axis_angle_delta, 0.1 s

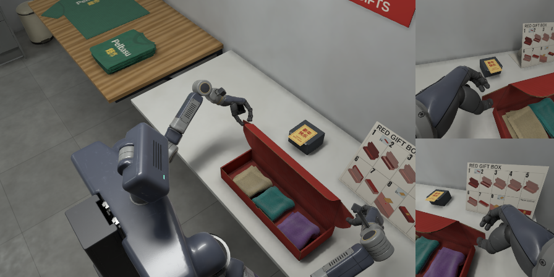R 615 -293 215, 0 62 -79, 100 -1 0, 24, tips 15 28 124, 24 67 125, 6 66 125, -10 40 66, -22 39 59. L 619 289 215, 0 -62 -78, -100 0 0, 24, tips 15 -27 125, 23 -66 126, 6 -66 125, -10 -41 66, -22 -39 59. Base. Camera -102 -600 1382, 34 58 -74, 81 -58 -7

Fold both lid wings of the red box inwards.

right position: 0.0 0.8 -0.9; rotation: -0.29 -0.60 -0.75 0.1; gripper: 2.4; thumb: 0.1 0.0 0.0; index: 0.0 0.0 0.0; middle: 0.0 0.0 0.0; ring: 0.0 0.0 0.0; little: 0.0 0.0 0.0
left position: 0.1 -0.7 -0.9; rotation: 0.30 -0.78 0.54 0.3; gripper: 2.4; thumb: 0.0 0.0 0.0; index: -0.1 0.0 0.0; middle: 0.0 0.0 0.0; ring: 0.0 0.0 0.0; little: 0.0 0.0 -0.1
base: 0.0 0.0 0.0
